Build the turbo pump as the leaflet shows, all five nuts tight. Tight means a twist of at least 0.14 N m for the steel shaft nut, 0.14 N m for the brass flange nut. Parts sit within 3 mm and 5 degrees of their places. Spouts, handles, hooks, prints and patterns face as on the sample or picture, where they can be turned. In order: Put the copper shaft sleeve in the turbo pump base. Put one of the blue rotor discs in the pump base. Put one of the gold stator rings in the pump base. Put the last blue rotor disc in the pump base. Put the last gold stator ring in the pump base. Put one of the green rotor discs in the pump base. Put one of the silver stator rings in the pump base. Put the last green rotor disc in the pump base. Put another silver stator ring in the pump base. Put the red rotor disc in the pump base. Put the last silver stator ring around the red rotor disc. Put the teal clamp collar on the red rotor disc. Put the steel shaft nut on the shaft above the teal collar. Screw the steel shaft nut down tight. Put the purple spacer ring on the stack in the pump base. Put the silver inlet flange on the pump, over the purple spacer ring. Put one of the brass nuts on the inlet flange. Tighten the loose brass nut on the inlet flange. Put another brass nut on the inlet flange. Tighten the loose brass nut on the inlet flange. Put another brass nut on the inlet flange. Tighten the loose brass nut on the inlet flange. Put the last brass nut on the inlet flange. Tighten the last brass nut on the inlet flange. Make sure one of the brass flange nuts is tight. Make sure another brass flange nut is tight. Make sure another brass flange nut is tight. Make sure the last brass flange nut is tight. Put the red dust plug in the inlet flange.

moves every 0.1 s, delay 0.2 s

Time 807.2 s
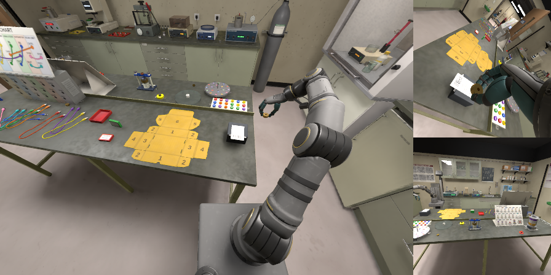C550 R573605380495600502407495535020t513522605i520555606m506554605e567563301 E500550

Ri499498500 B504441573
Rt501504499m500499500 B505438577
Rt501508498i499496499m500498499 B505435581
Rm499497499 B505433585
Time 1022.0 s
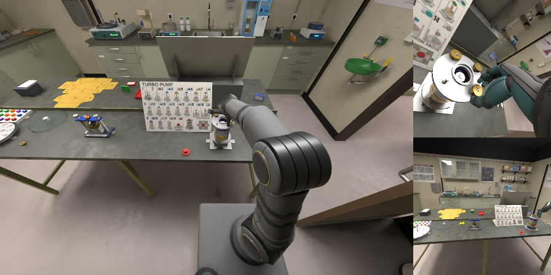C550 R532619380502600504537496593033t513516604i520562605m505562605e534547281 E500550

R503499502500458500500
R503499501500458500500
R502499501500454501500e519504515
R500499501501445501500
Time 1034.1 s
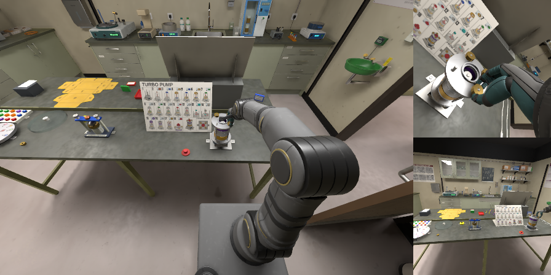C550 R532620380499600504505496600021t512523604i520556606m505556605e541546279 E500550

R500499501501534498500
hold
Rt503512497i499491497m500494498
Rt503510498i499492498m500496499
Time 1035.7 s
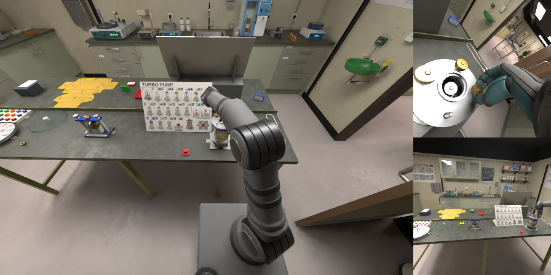C550 R532620380504600502596495527020t511523604i521555606m506555605e527554295 E500550

Rt504504500i499495499
Rt504505499
Rt504507499i499494499m499496499
R501500500500507500500t504506498m499497499
R501500500500517501500t504505499i499495498
R501500500500529500500t503503499m500498499
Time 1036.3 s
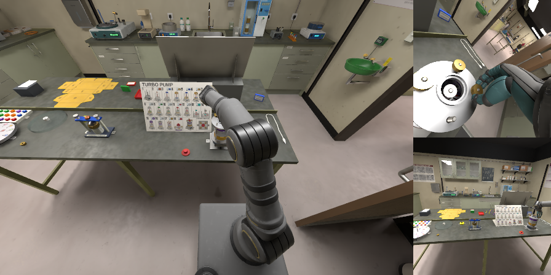C550 R532620380505600501598494521021t512522604i521555606m506556605e526556298 E500550

R501500500500538500500t504505499
R501500500499539500500t504509498i498493498m500496499
R500500500500536500500t503515496i498491498m500493498
R500499499500526500500t502517495i498491497m500491497
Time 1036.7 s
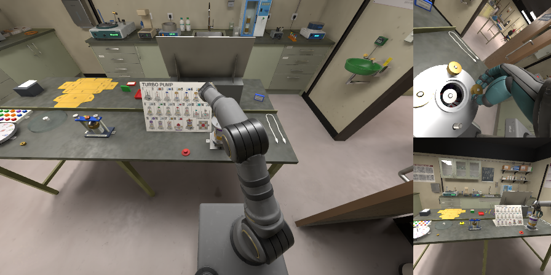C550 R532620380505600500600495495021t513522604i521554605m505556605e523561304 E500550

R500499498500515500500t503515496
Rt503513496i498492497m499492497
Rt503512497i498493498m499493497
Rt502510498i498494499m499494498
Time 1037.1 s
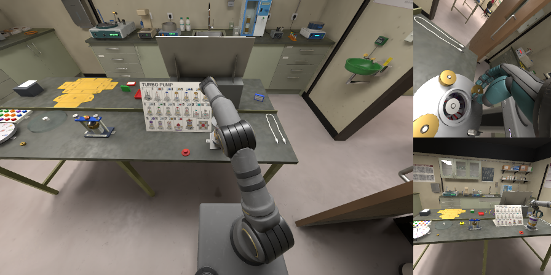C550 R532620380505600498592495462019t513523604i521553605m506556605e522570312 E500550

hold
Rt501506499i499496499m500496499
Rt500502500i500499500m500499500
R500500499t500499500i500500499m500501500
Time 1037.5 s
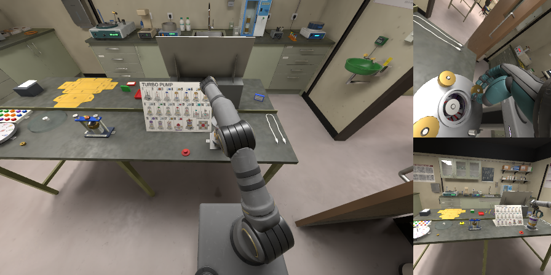C550 R532620380505600498592495461019t514523604i520554606m505556605e522571312 E500550

Rt500498500i500501500m500501500
Rt500497500i500502500m500502500
Rt500496500i500502500m500503500
Rt499493500i500507500m500505500
Rt499492500i499507499
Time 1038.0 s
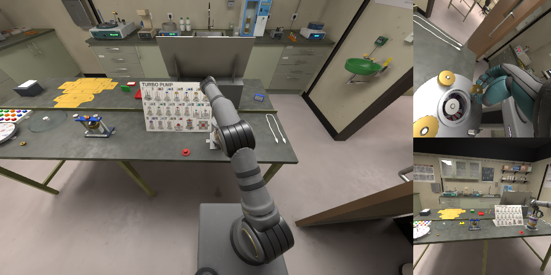C550 R532620380505600498592495461022t514522604i521556606m505558605e522571313 E500550

Rt498491501i499505500
R500500500t498490501i499501500
hold
R501499500500499500500t499495500
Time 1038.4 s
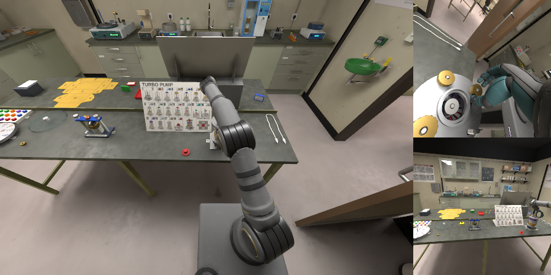C550 R532620380505600498592495461033t513517604i520563605m505562605e522571313 E500550

R501498500500497500500
R501497500500495500500
R501497500500490500500t500503500
R501497500500479500500t501504500
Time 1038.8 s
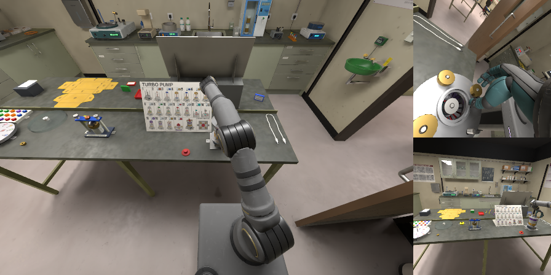C550 R532620380505600498593495462038t512511604i520562605m505563605e522570312 E500550

R501499499500466500500t501504500
R501499499500452500500
R501500499500443500500
R501500499500437500500t500501500
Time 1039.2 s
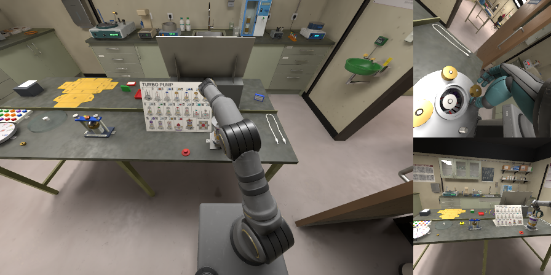C550 R532619380505600499599495487035t513515604i520562605m505563605e523565307 E500550

R501500499500435500500
R501500499500435500500
R500501499500437500500
R500503500500444501500
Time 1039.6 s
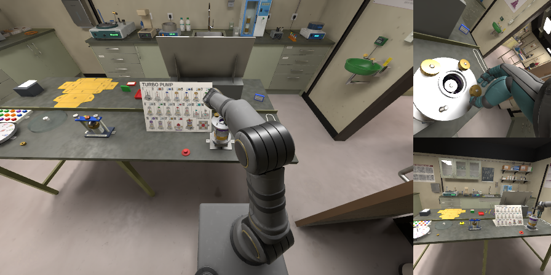C550 R532619380504600503584495555034t513516604i520562605m505563605e529552292 E500550

R500504500500454501500
R501503501501471501500
R501501501501486500500
R501500501
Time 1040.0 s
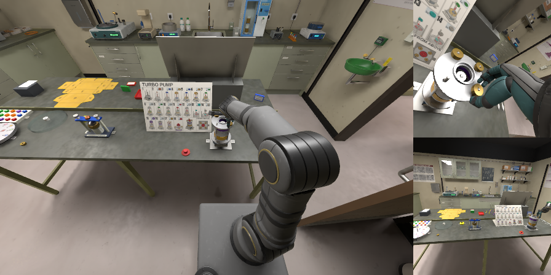C550 R532621380502600504536496593034t513516604i520562605m505563605e537547281 E500550

hold
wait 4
R501500501
hold
hold
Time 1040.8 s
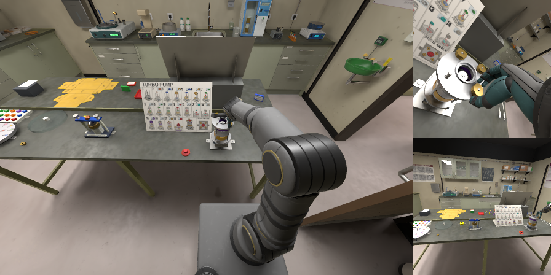C550 R532621380502600505529495595034t513516604i520562605m505563605e538546280 E500550

hold
R502500500t500503500i500496500m500496500
Rt500509500i500495500m500495500
Rt500510500i500495500m500495500
R501500501t500504500i500495500m500495500
Rt500498500i500495500m500495500
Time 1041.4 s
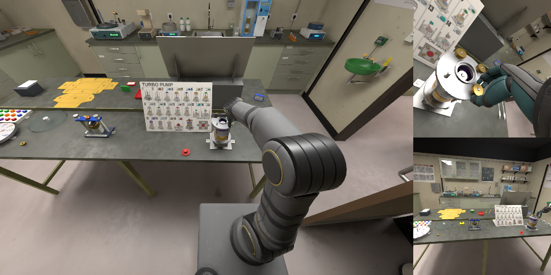C550 R533621380502600505529495595026t513520604i520559605m505559605e538546280 E500550

R501500501500501500500t500506498i500497499m500498499
R501501500500508500500t501519494i499493497m500494497
R500500500500515500500t503530489i498489496m500490495
R501500501500521500500t503531487i498486495m500488494
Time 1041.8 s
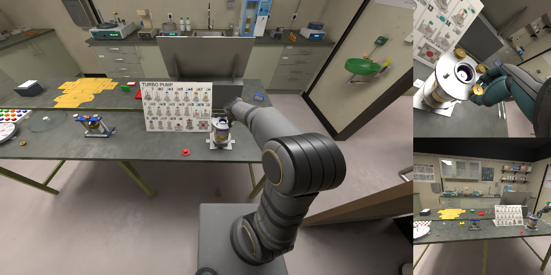C550 R533621380502600505530495595022t513521604i520556605m505555605e538546280 E500550

R501499501500524500500
R502499501500525500500t505529488m499486494
R502499501500524500500
R502499501500517500500t508529488
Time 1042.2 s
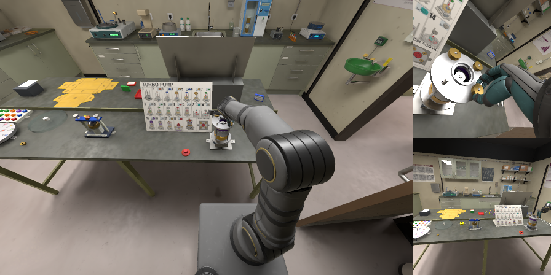C550 R532621380502600505551495586019t510524604i520555605m506556605e536547282 E500550

hold
hold
Rt511529487
hold
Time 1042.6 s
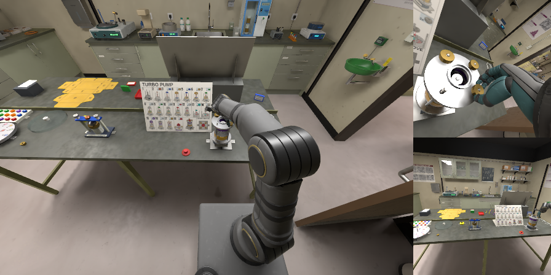C550 R532621380503600504565495576018t508524604i521554605m505555605e534548285 E500550

hold
R502500500500505500500
R502500500500509500500
R502500500500513500500t511529487
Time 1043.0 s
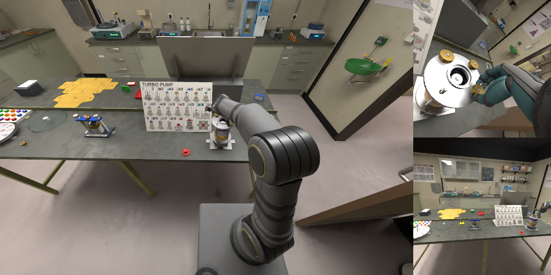C550 R532621380503600504566495575018t509524604i521554605m505555605e534548285 E500550

R502499501500513500500
R503499501500510500500
hold
hold
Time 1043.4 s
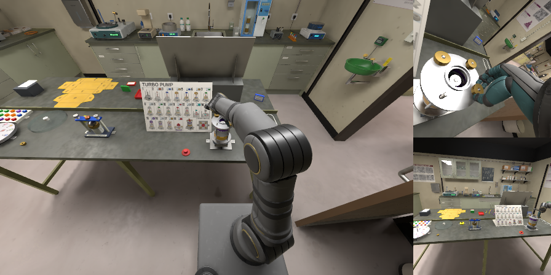C550 R532621380504600504575495566018t510524604i521555605m505555605e532549287 E500550

Rt512530487i497486495
hold
hold
R502500501500505500500
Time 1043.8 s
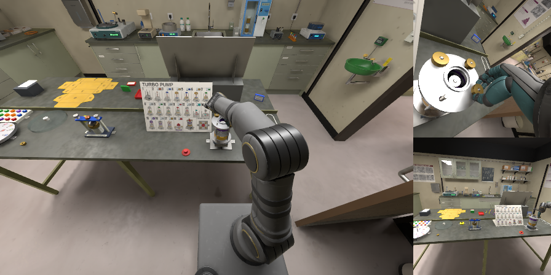C550 R532621380504600504577495564018t511524604i521554605m505555605e532550288 E500550

R502500501500509500500
R502500501500513500500
R502499501500513500500
R502499501500510500500t512530486
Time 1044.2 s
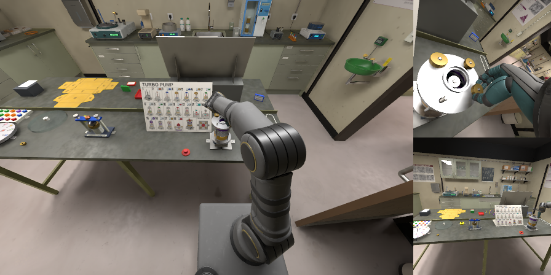C550 R532621380504600503580495560018t511524604i521554605m505555605e531550289 E500550

hold
hold
hold
R502500501500505500500
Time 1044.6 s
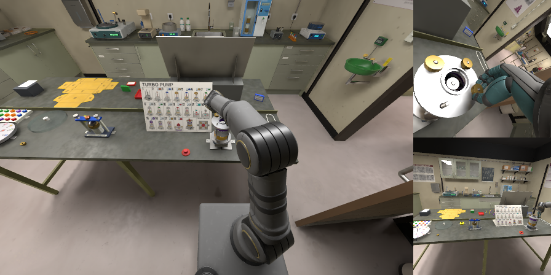C550 R532621380505600503585495552018t512524604i521554605m505555605e530551291 E500550

R502500501500509500500
R502500501500513500500
R502500501500513500500
R502499501500510500500
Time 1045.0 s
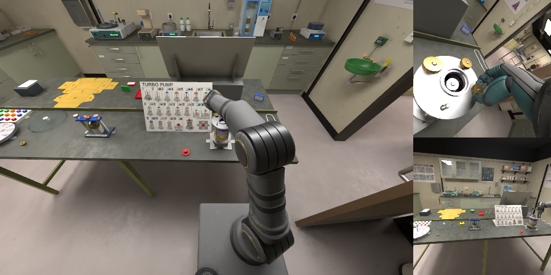C550 R532621380505600503588495547018t512524604i521554605m505555605e529552292 E500550

hold
hold
Rt512530486
hold
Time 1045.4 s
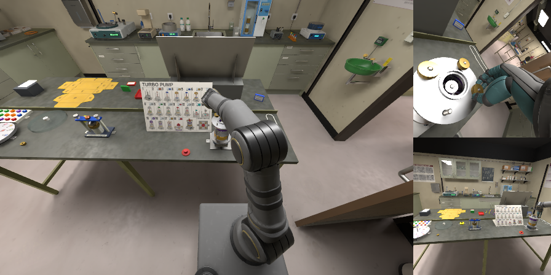C550 R532621380505600502592494538018t512524604i521554605m505555605e528553294 E500550

hold
Rt507516495i498493498m500493498
Rt499500500i500499500m500499500
Rt499499500i500501500m500501500
R502500500t500499500i500502500m500502500
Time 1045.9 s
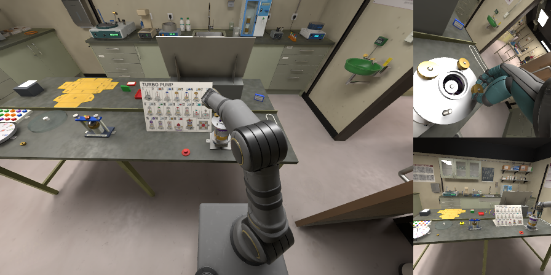C550 R532621380505600502592494538019t513524604i521554605m505555605e528553294 E500550

Rt501500500i500503500m500502500
Rt501499500i500503500m500503500
Rt501492499i500508500m500508500
Rt502492499i499506500m500506500
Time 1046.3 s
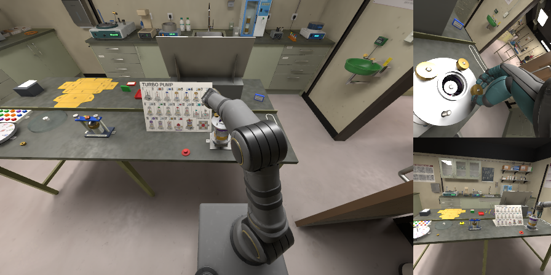C550 R533621380505600502593494537024t511520605i521557605m505557605e527553294 E500550

Rt501495500
hold
Rt500501500m500501500
Rt500501500i500501500
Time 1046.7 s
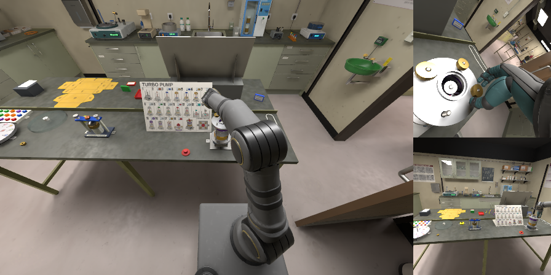C550 R533621380505600502593494537038t513514604i520564605m505564605e527553294 E500550

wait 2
R501493500
R501481500
R497469500500494501500
R491463500500484501500
R483468500500471501500
R478481499500462500500
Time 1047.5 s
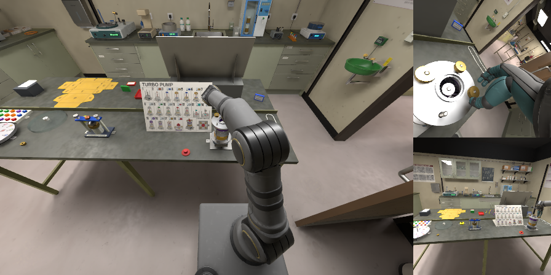C550 R532616380505600502592495538038t513514604i520564605m505565605e528553293 E500550

R475493499500456500500
R473501499500454500500
R473503499500453500500
R473504499500453500500
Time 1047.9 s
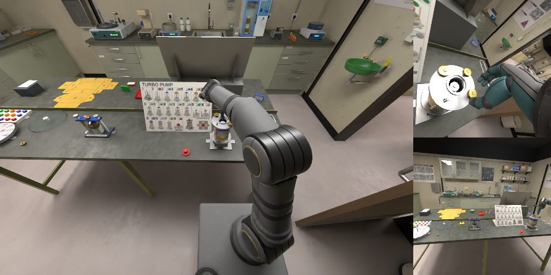C550 R526608380503600503572495570038t513514604i520564605m505565605e532548285 E500550

R473503499500453500500
R473503500500453501500
R474503500500453501500
R474504500500453501500
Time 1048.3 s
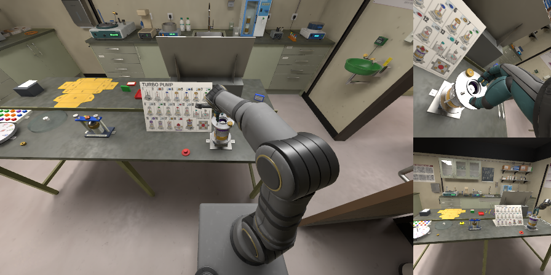C550 R516610380502600504526495597038t513514604i520564605m505565605e536546279 E500550

R474504500500453500500
R473503500500452500500
R473502498500452500500
R473501495500452501500
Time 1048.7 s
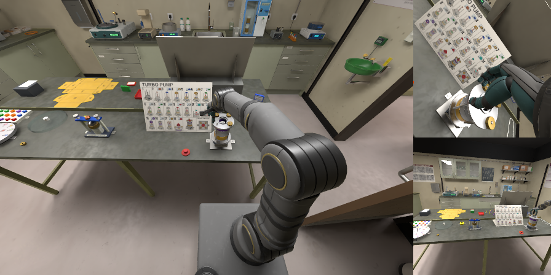C550 R507611379499600504473496596038t513514604i520564605m505565605e538546280 E500550

R473500492500452501500
R474499491500452501500
R477499491500457501500
R482500492500464501500
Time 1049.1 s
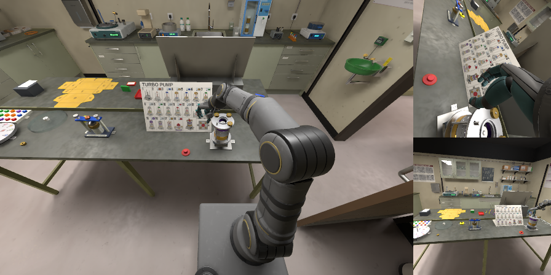C550 R498612378497600503427496569038t513514604i520564605m505565605e539548287 E500550

R488500494500475501500
R494500497
hold
hold
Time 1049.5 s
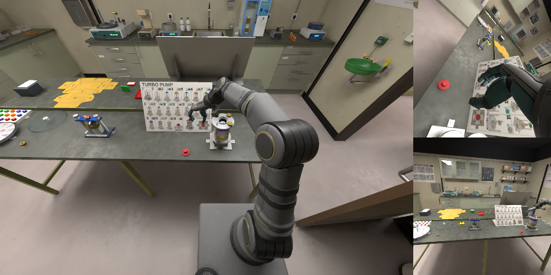C550 R491612375496600501405496531038t513514604i520564605m505565605e540552295 E500550

hold
B500501500
B500505500
B501511500
B501517500
